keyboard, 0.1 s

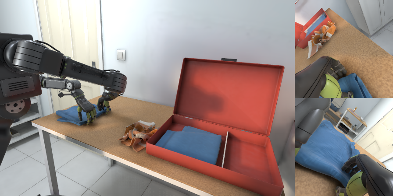R -282 479 1081, -8 100 4, -84 -9 53, 45, tips 15 19 124, 21 78 125, 4 79 125, -12 75 121, -27 77 110. L -355 479 929, -7 100 4, -88 -8 47, 47, tips 15 -12 124, 21 -74 125, 4 -74 125, -12 -74 122, -27 -77 109. Base. Camera 501, 1 33 95, 100 -4 0

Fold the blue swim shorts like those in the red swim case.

R> x3 middle 1 -2 0 L> x3 thumb 0 -5 1
